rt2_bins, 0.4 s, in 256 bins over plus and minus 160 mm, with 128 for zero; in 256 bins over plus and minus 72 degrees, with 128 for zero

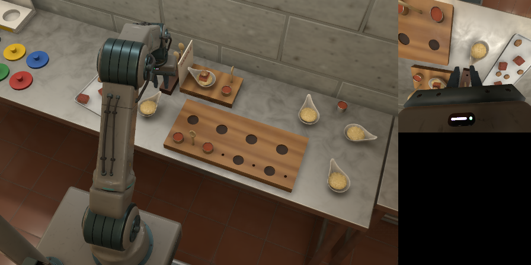R 583 99 149, 2 -1 -100, -23 97 -1, 24. Base. Camera -218 -333 1279, 50 19 -85, 33 -94 -1

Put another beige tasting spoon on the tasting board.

0 185 143 128 127 129 201 200 128 128 128
